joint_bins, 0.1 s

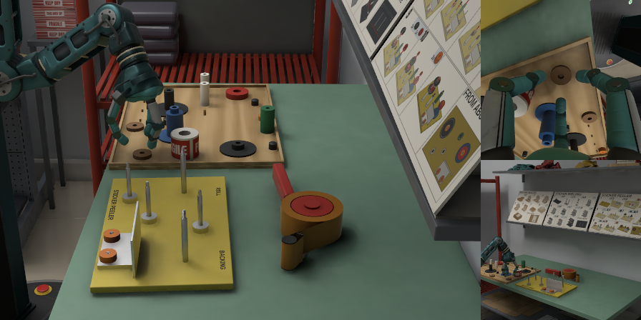R joints -20 -10 135 -28 -94 -143, 340 40 53, 0 0 -100, -89 46 0, 52, tips 0 -34 152, 30 17 153, -30 17 152. Torso joints 673. Base. Camera 1012 -1202 688, -31 84 -44, 94 35 1

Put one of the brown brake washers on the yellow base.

127 126 122 128 135 132 90 128 128 128 128 128 128 128 128 128 128 128 128 128
